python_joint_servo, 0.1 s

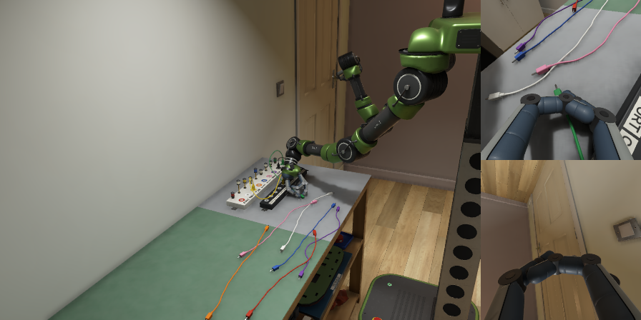R joints 15 29 125 -68 -111 -81, 539 -508 1213, 57 -63 -53, 78 62 9, 0, tips 0 -17 145, 12 -21 97, -12 20 147. L joints -25 35 47 -43 -100 -142, 529 116 819, -59 46 -66, 76 58 -28, 0, tips 0 10 146, 12 21 98, -12 -10 144. Torso joints 615. Base. Camera -52 1500 1624, 50 -78 -39, -85 -52 -7
right.servo_j([0.259, 0.508, 2.189, -1.190, -1.932, -1.411])
right.gripper.move(0.000)
right.move_thumb(0.000, -0.017, 0.145)
right.move_index(0.012, -0.021, 0.097)
right.move_middle(-0.012, 0.020, 0.147)
left.servo_j([-0.440, 0.614, 0.821, -0.749, -1.751, -2.471])
left.gripper.move(0.000)
left.move_thumb(0.000, 0.010, 0.146)
left.move_index(0.012, 0.021, 0.098)
left.move_middle(-0.012, -0.010, 0.144)
torso.move(0.615)
base.move(0.000, 0.000, 0.000)

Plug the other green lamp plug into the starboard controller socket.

right.servo_j([0.259, 0.508, 2.190, -1.190, -1.932, -1.413])
right.move_middle(-0.012, 0.019, 0.146)
left.servo_j([-0.443, 0.561, 1.012, -0.760, -1.816, -2.542])
left.move_thumb(0.000, -0.002, 0.141)
left.move_middle(-0.012, 0.008, 0.135)
